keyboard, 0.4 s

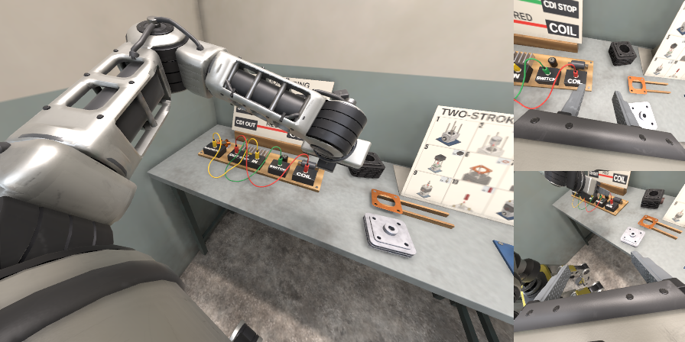R 321 141 -33, -38 64 67, 89 5 45, 110. L 188 247 346, 40 67 63, 84 0 -54, 50. Base. Head 35 40. Camera 452, 0 64 76, 100 0 0

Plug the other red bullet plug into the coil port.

esc
